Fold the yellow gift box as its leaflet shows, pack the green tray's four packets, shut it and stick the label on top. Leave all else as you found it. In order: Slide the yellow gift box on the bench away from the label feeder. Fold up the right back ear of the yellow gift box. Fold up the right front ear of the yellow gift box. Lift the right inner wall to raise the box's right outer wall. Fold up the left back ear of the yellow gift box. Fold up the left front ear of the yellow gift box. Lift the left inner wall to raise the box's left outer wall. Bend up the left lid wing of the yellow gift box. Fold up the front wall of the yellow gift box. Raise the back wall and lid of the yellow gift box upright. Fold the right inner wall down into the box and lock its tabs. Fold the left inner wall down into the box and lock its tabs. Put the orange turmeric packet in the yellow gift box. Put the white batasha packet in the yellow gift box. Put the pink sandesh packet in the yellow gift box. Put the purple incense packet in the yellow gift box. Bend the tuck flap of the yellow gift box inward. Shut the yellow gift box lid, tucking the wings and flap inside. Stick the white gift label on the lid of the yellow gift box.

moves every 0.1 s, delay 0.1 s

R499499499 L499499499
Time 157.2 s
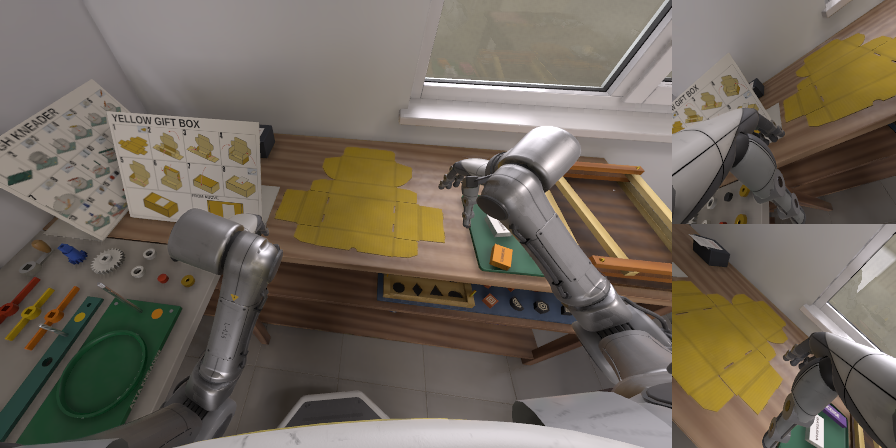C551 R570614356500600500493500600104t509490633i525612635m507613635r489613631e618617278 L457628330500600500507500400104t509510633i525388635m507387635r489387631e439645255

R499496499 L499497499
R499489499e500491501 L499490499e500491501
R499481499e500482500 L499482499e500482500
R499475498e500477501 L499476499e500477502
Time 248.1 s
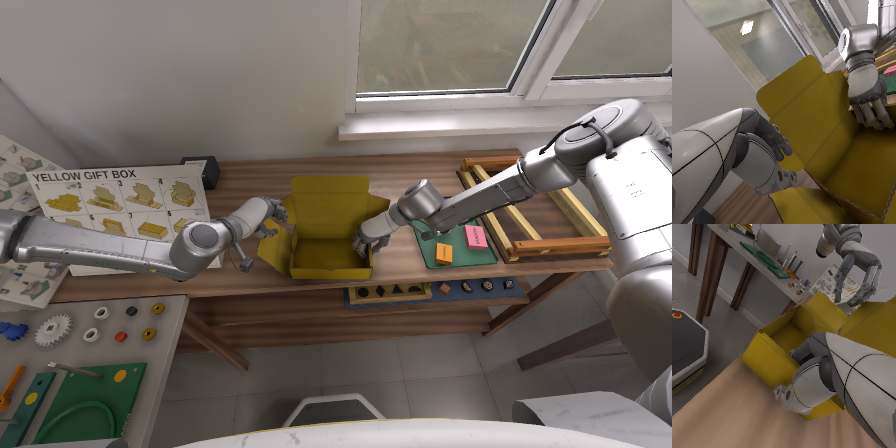C551 R526670357494600501402494484003t518544632i525565635m507562634r489560630e600558328 L462637358523589539455545423022t515469634i525430636m507430635r489430631e368561296

Rt492526488 L487493495499517501500t499505500i500495500m500495500r500495500
Rt492526488 L487494496499518500500t499508500i500492500m500492500r500492500
Rt492526488 L486497496498517501500t498510500i500490500m500490500r500490500
Rt492526488 L484501497498515502500t499509500i500491500m500491500r500491500
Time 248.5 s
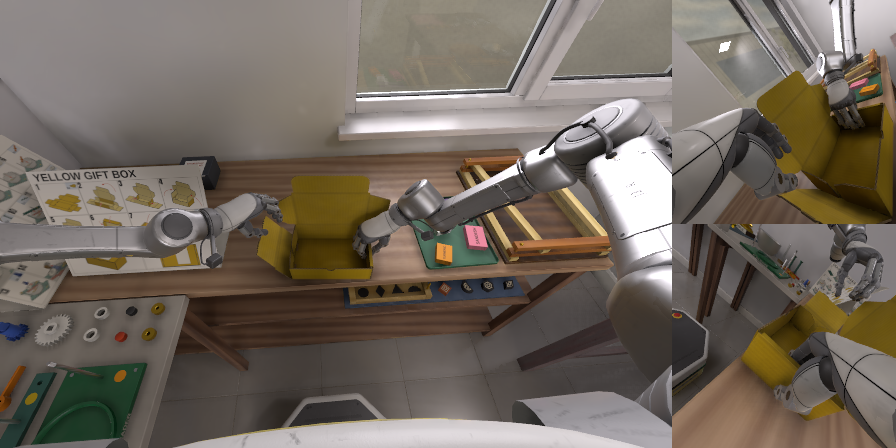C551 R526670357494600500402494483003t518544632i525565635m507562634r489560630e600558328 L457634355531590530434543439038t514476634i525422636m507422635r489421631e359564282

Rt492526487 L482502497499515502500
Rt492526487 L479503496499516501500
Rt492526487 L478503496499517500500
Rt492526488 L478505496499517501500
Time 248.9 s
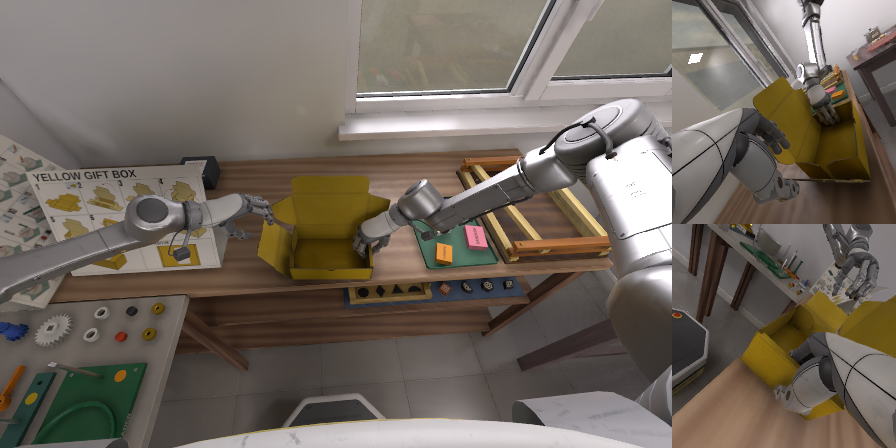C551 R526670357494600501402494483003t518544632i525565635m507562634r489560630e600558328 L450636354534591522421540453049t513482634i525417636m507416635r489416631e357581270

Rt492526488 L478507496499517501500
Rt492526488 L478508496499517501500
Rt492526487 L479508496499516501500
Rt492526487 L481508496499515501500
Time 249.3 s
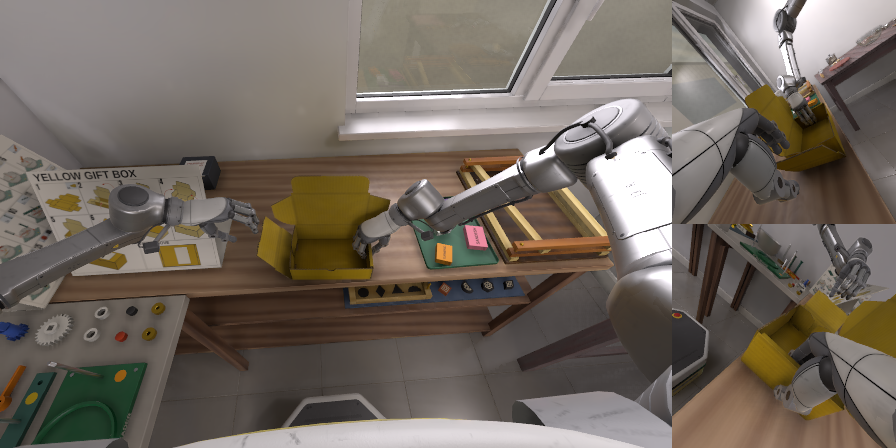C551 R526670357494600500402494483003t518544632i525565635m507562634r489560630e600558328 L439639352538592512412539475049t513482634i525417636m507416635r489416631e359588268

Rt492526488 L485510496499513501500
Rt492526488 L490513497499509502500
Rt492526488 L496518498499506502500
Rt492526487 L502523499
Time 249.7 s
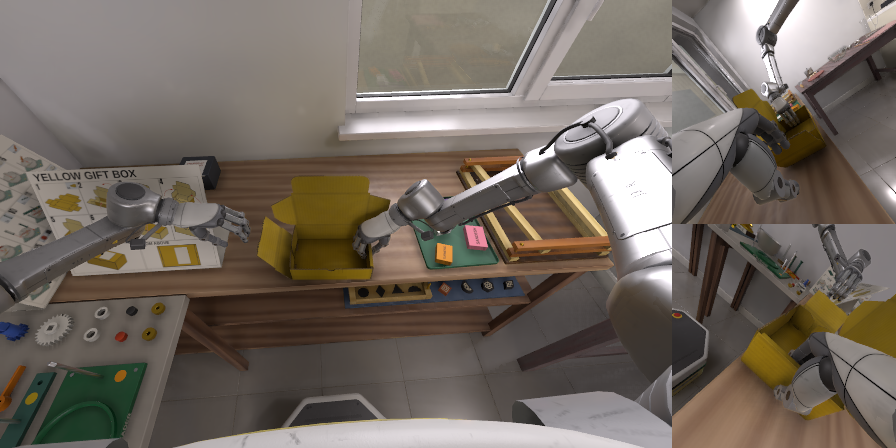C551 R526670357494600500402494483003t518544632i525565635m507562634r489560630e600558328 L433645350538593504408538490049t513482634i525417636m507416635r489416631e361589271

Rt492526487 L504519500
Rt492526487 L503509500
Rt492526488
Rt492526488
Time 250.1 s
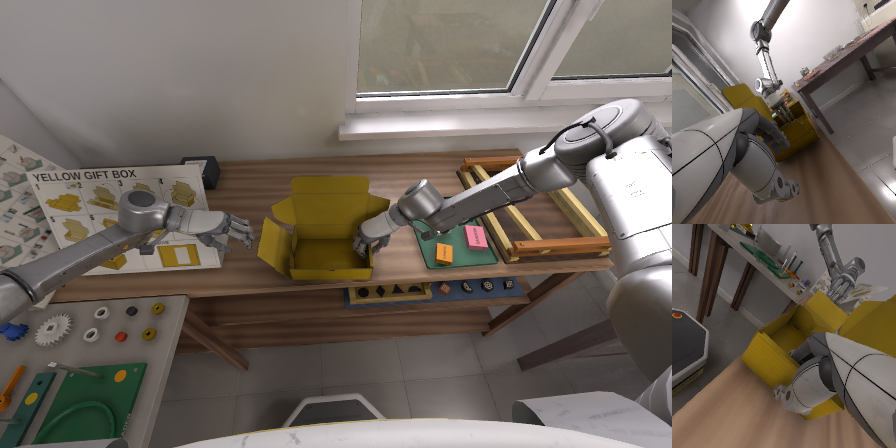C551 R526670357494600500402494483003t518544632i525565635m507562634r489560630e600558328 L434651350537593503408537491049t513482634i525417636m507416635r489416631e364593273

Rt492526488
Rt492526488 L501492499t501494500i500504500m500503500r500503500
Rt492526488 L501480499t501493500i500508500m500507500r500507500
Rt492526487 L503474500501499500500t501494500i500510500m500510500r500510500
Rt492526487 L507476503501496499500t501495500i500506500m500505500r500505500
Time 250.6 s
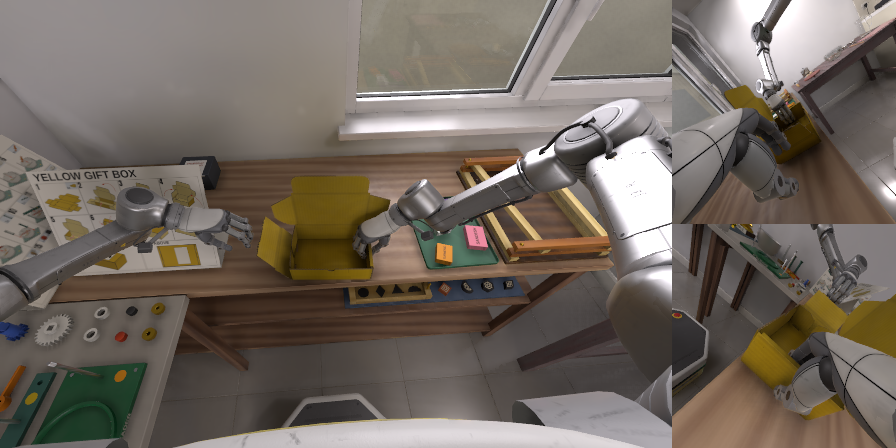C551 R526670357494600500402494483003t518544632i525565635m507562634r489560630e600558328 L434647350537593503408537491041t514477634i525421636m507420635r489419631e363591273

Rt492526488 L513481505500494498500t501496500i500504500m500505500r500504500
Rt492526488 L518484508500491498500t501496500r500503500
Rt492526488 L524487509501488498500t500493498i500506498
Rt492526488 L528490508501487498500t500499500i500501500r500501500
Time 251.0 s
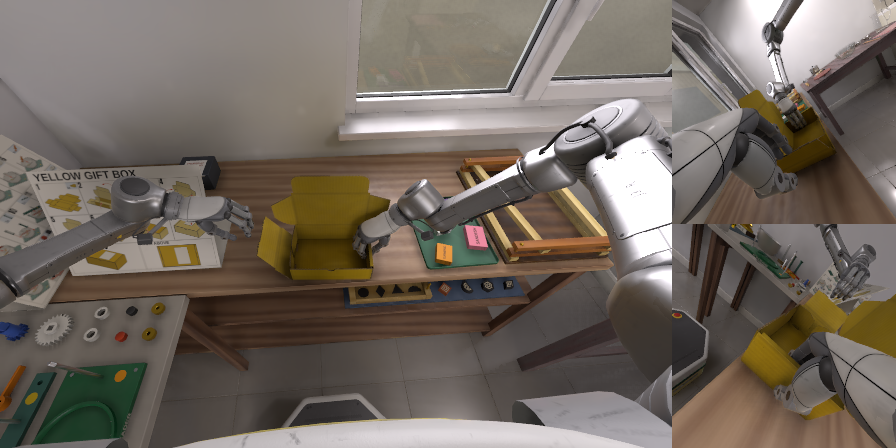C551 R526670357494600500402494483003t518544632i525565635m507562634r489560630e600558328 L439639353538592507410539483028t515472634i525428636m507427635r489427631e361588273

Rt492526488 L531496505501486498500i500499500
Rt492526488 L533503501501485498500
R500501499t492526488 L530507497501487498500
R500502499t492526488 L524508495501490498500
